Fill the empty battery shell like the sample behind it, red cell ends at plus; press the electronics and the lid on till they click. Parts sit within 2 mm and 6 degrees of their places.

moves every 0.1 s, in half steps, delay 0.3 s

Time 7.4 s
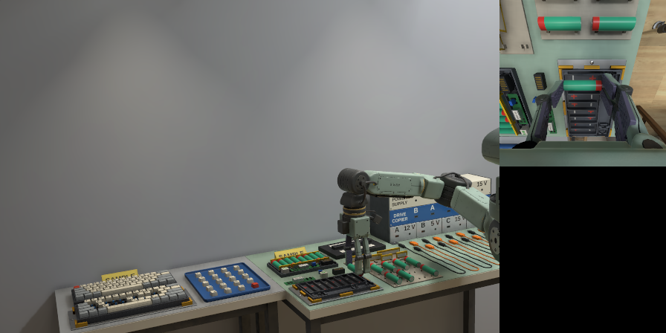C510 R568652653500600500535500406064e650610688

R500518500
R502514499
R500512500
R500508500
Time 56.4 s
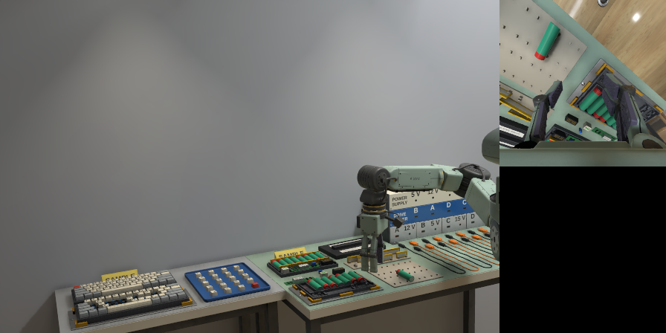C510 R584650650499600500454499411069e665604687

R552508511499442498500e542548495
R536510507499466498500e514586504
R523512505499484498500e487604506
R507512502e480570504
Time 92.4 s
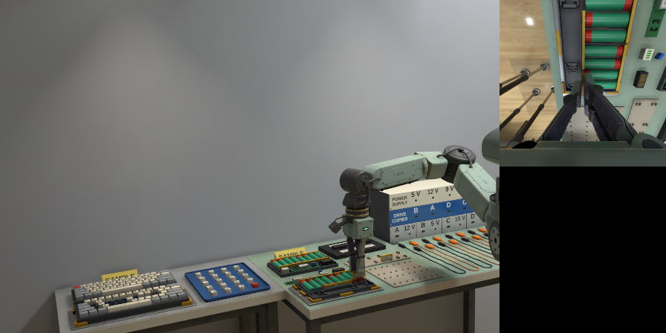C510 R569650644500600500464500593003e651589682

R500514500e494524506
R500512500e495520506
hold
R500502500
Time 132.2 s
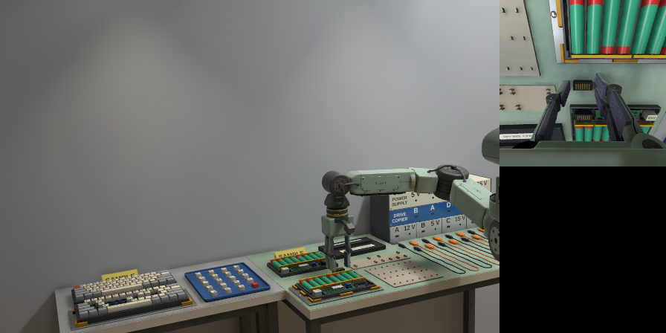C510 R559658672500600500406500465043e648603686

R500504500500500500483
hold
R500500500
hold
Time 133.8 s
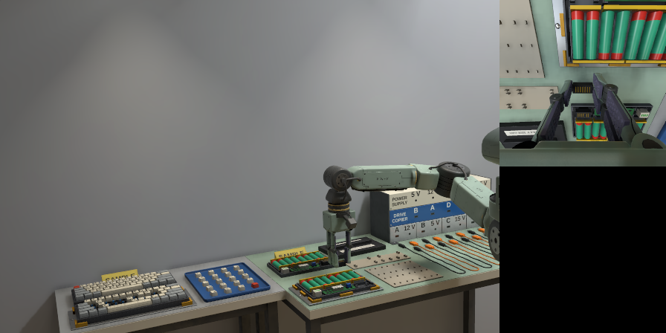C510 R560652668500600500406500465035e648601686

R537504400
R527512426
R516516451
R505514477
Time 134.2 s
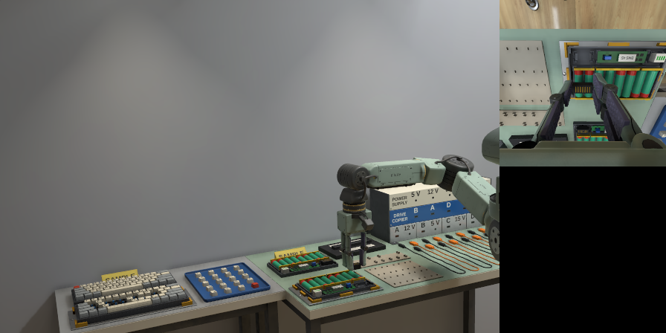C510 R570648644500600501406500465035e650596684

R502512493
hold
hold
hold
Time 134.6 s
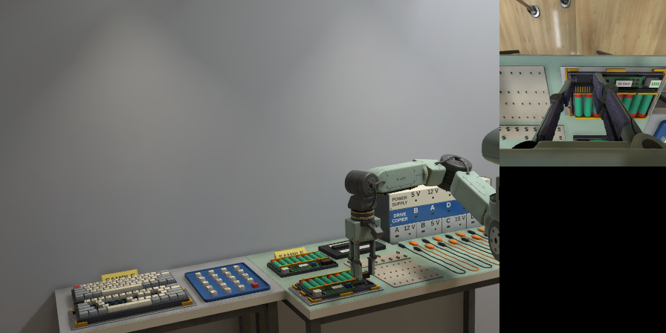C510 R572651638500600500406500465035e649596684

R500508500
R500516500
R500520500
R500516500
R500514500
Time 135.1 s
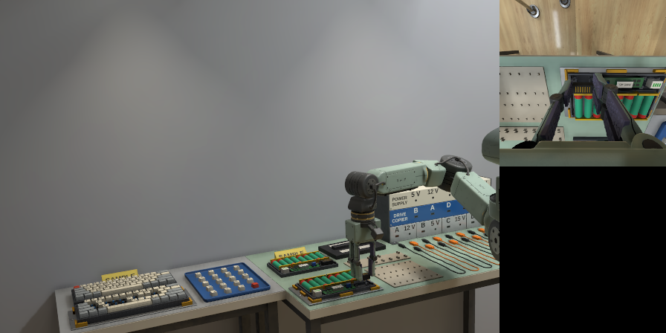C510 R572652638500600500406500465035e649597685

R500514500
hold
hold
hold
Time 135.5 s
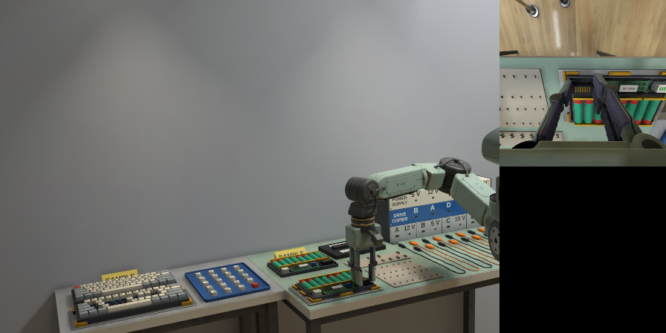C510 R572656638500600500406500465035e648598685

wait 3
R500512500
R500520500
R500526500
R500530500
hold
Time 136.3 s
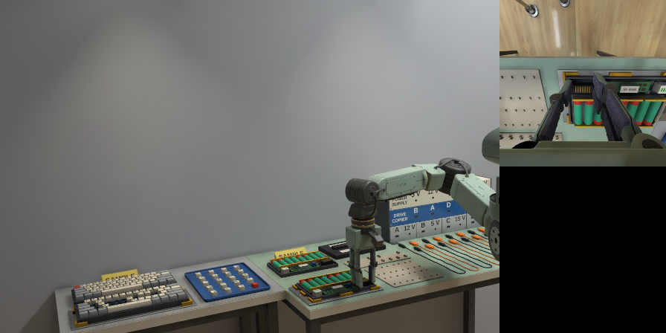C510 R572656638500600500406500465035e648599685

hold
R500514500
R500500500
R500496500
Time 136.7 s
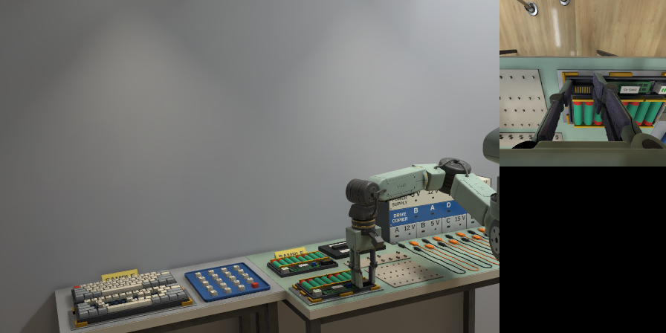C510 R572657638500600501407500465035e648599685

hold
R500496500
hold
hold
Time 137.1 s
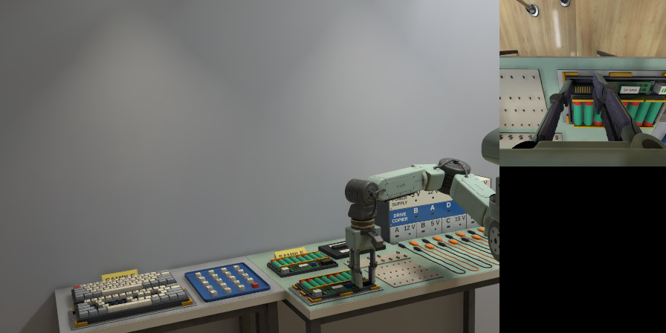C510 R572657638500600500407501464035e648599685

R500498500
R500500500501500502510
R500502500501500502506
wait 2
R500498500
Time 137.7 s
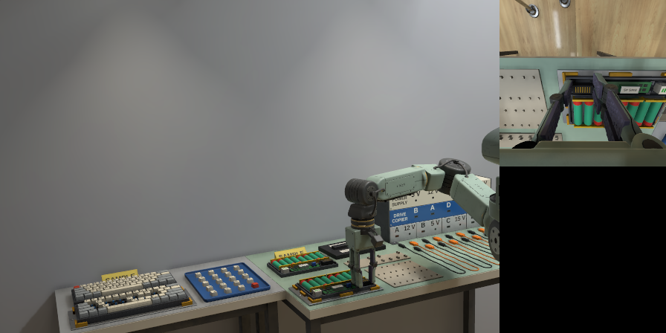C510 R572657637500600500407500464035e648599685

R500484500
R499470504500502500491
R501468523500512500500
R504476547500524500500
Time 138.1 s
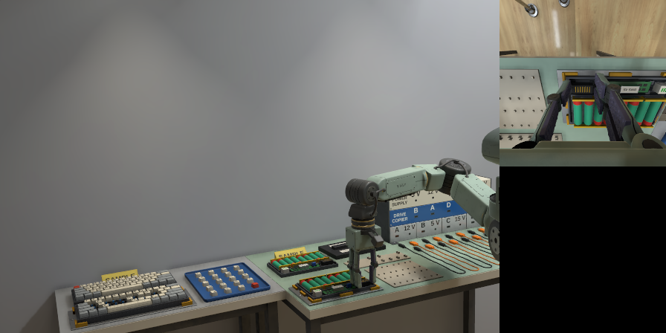C510 R572656637500600500407500464041e649598685

R507486573500538500500
R505490595500550500500
R507492607500556500500
R508494611502558499500
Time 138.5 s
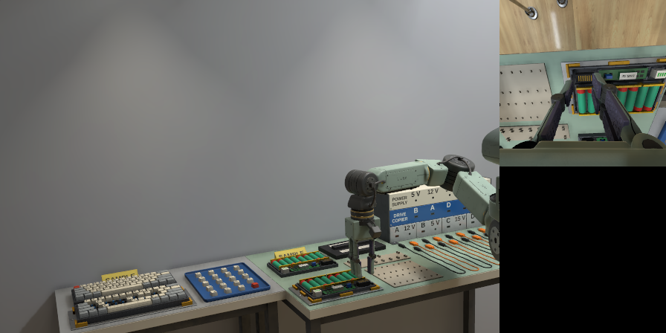C510 R572650644500600500403500476032e654596685

R508496611502558499500
R507498609500558500500
R506498611500558500500
R507500613502556499500
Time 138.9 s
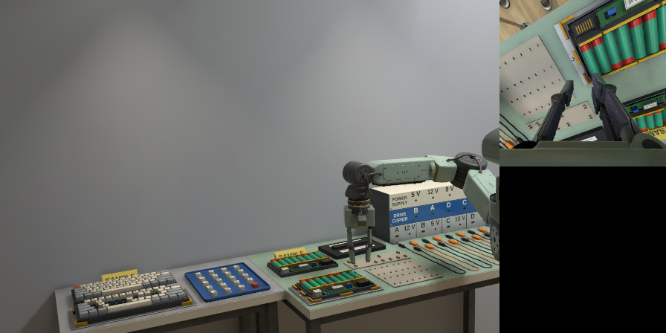C510 R574648667500600500402500518032e663595685

R507500613502556499500
R508502611503556501500
R507504613503556501500
R506504611502552499500
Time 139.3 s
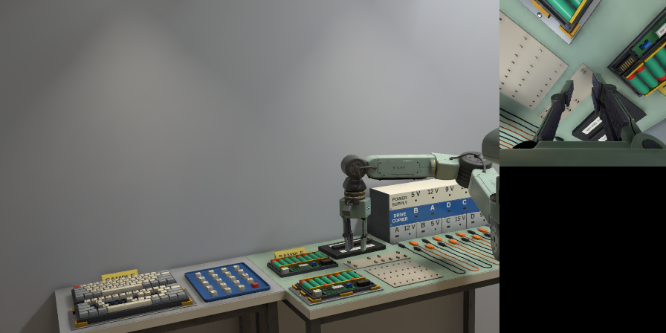C510 R575648689500600499415501553032e665595685

R505506601502544499500
R504508585503534501500
R502510558503520501500
R501512535502510499500
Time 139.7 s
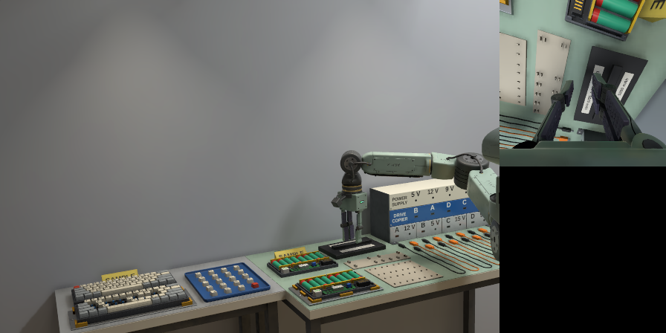C510 R577649716500600499447501585032e660596685

R499512515
R497510505
hold
hold
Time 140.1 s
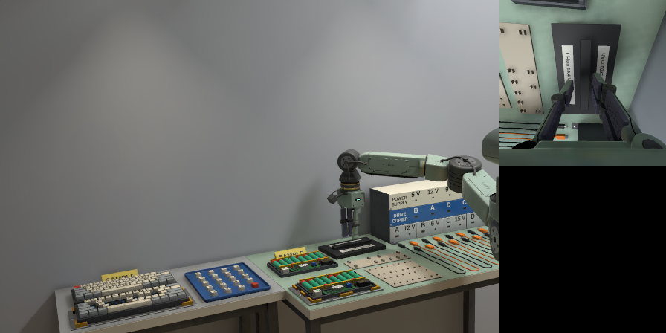C510 R578651727500600499459501591032e658598686

hold
hold
R499508498
R499516498
R500520500
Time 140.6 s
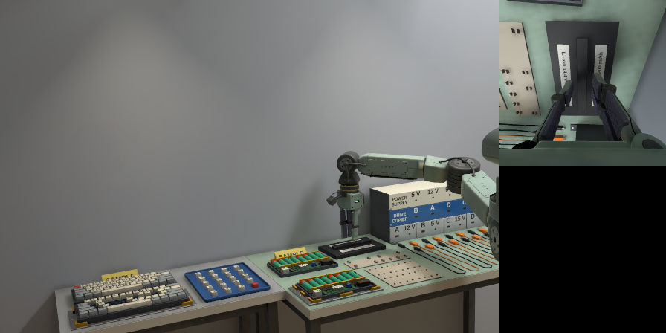C510 R577652727500600500459500591032e657598686

R500520500
R500518500
R500514500
R500508500
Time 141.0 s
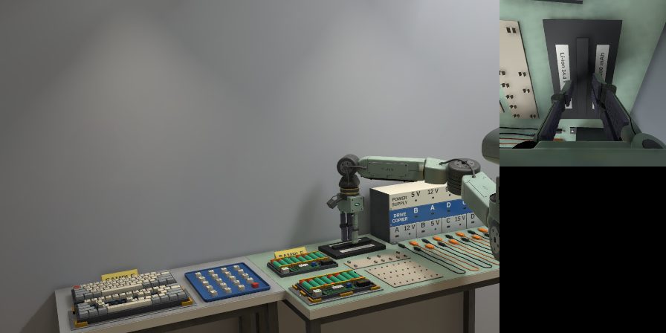C510 R577655727500600500459500591032e657599686

R500504500500500500478
hold
hold
R500500500
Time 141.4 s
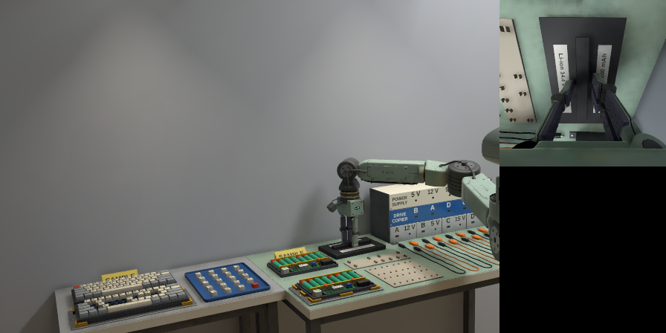C510 R577658727500600500459500591032e658601686

hold
hold
hold
hold
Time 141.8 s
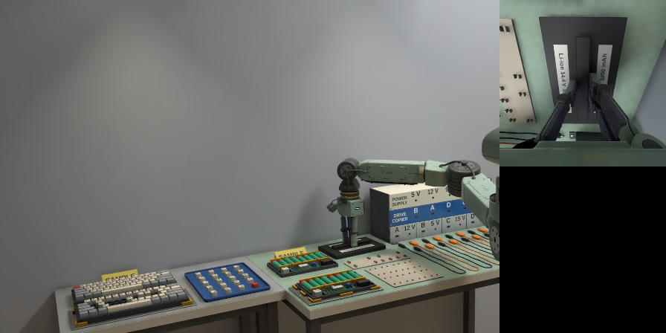C510 R577658727500600500459500591020e658601686

R500496500
R500474500
R498450494
R489450466
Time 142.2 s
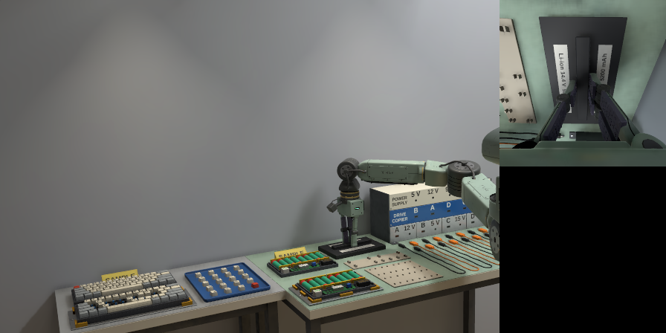C510 R577658727500600500459500591019e658601686

R481464433
R472478406500502500500
R467486389
R464490379498502501500
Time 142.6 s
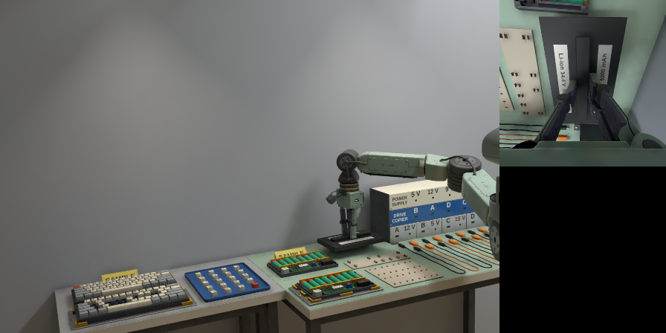C510 R576649722500600500459500591019e658597685

R464494381498502501500
R461496378498504501500
R461498376
R462500376
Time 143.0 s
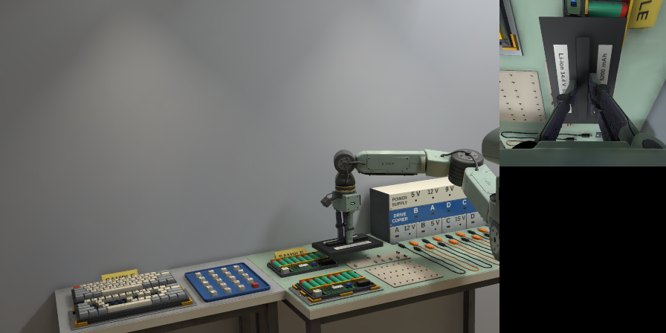C510 R569646699500600501461499592019e658592684

R463500377498502501500e452514501
R465502383e446522501
R465506383498502501500e439508492
R469506396
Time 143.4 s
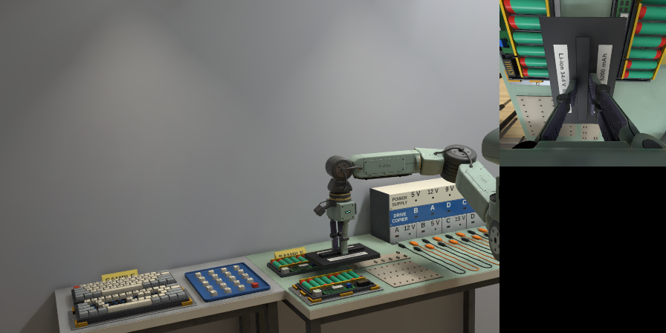C510 R561646672500600501462499593019e652588682

R475506416500502500500
R482510443
R488510464
R495510483
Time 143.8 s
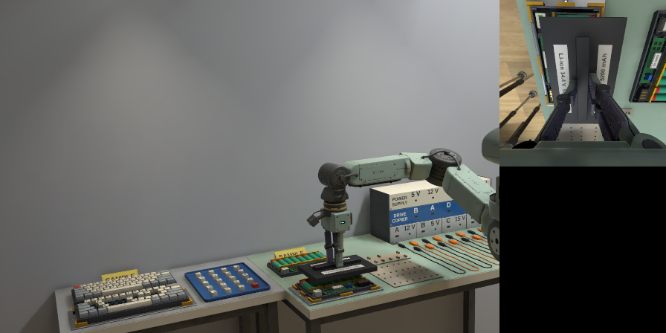C510 R554647649500600501464499593019e640590681

R499508496
R500506500
R500502500
hold
